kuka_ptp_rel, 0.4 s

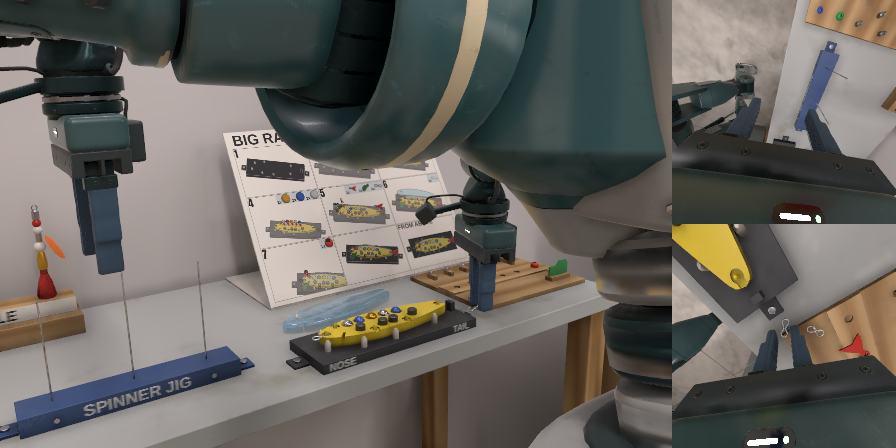R joints 52 53 -75 115 -117 84 -9, 376 -214 20, 1 0 -100, 93 -36 0, 19. L joints 120 81 -116 132 -84 89 -40, 323 316 201, 0 0 -100, 100 0 0, 63. Torso joints 428. Base. Camera -233 405 341, 83 -51 -23, -53 -85 -3

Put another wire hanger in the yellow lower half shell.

R: PTP_REL {A1 0.01, A2 -0.08, A3 0.03, A4 -0.17, A5 0.19, A6 0.00, A7 -0.12}
R: GRIP(8.6)
